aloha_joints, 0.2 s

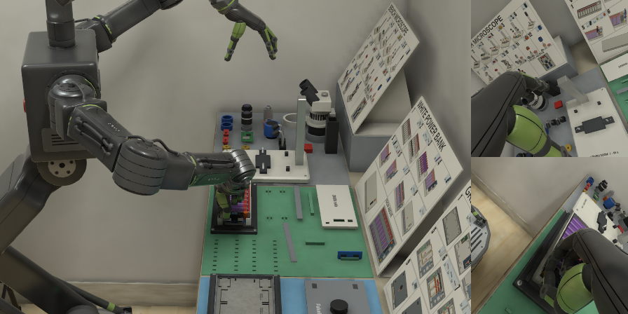R joints 88 70 -109 111 122 -47 -68, 373 -220 811, 1 7 -100, 2 100 7, 0, tips 17 39 106, 20 51 108, 7 44 69, -10 41 61, -22 40 55. L joints 113 28 -81 101 78 -95 71, 490 67 1117, 0 0 -100, -100 0 0, 96, tips 15 12 123, 21 -106 124, 4 -106 125, -13 -107 122, -28 -104 102. Torso joints 353. Base. Camera 112 -1842 1743, 16 89 -43, 98 -17 1
[1.973, 0.495, -1.406, 1.755, 1.368, -1.656, 1.235, 1.00, 0.015, 0.012, 0.123, 0.021, -0.106, 0.124, 0.004, -0.106, 0.125, -0.013, -0.107, 0.122, -0.028, -0.104, 0.102, 1.533, 1.214, -1.904, 1.933, 2.122, -0.818, -1.190, 0.00, 0.017, 0.039, 0.106, 0.020, 0.051, 0.108, 0.007, 0.044, 0.069, -0.010, 0.041, 0.061, -0.022, 0.040, 0.055, 0.353, 0.000, 0.000, 0.000]

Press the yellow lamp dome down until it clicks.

[1.973, 0.495, -1.406, 1.755, 1.368, -1.656, 1.235, 1.00, 0.015, 0.012, 0.123, 0.021, -0.106, 0.124, 0.004, -0.106, 0.125, -0.013, -0.107, 0.122, -0.028, -0.104, 0.102, 1.533, 1.214, -1.905, 1.933, 2.121, -0.818, -1.190, 0.00, 0.018, 0.041, 0.105, 0.020, 0.049, 0.106, 0.007, 0.044, 0.069, -0.010, 0.041, 0.060, -0.021, 0.040, 0.055, 0.353, 0.000, 0.000, 0.000]
